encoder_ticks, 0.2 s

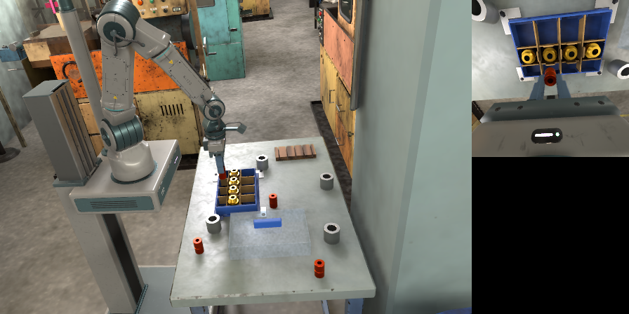R joints 46 19 49 141 -28 30 23, 371 -8 99, 0 0 -100, 6 -100 0, 23. Torso joints 566. Base. Camera 598 -1079 796, -14 84 -52, 99 9 -11
2575,2259,2607,3648,1729,2391,2304,23,566,0,0,2048

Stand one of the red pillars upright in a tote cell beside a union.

2571,2261,2603,3649,1725,2388,2309,19,566,0,0,2048
